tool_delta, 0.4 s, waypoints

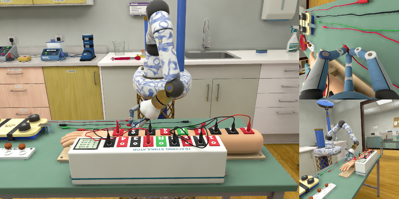R -75 437 901, -65 71 26, 66 70 -26, 6, tips 0 -15 147, 8 3 144, -8 3 144. Base. Camera 1297, -1 34 94, 100 2 0

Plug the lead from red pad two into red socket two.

R477484403467519526494t500500500i493499497m507499497 B500500500
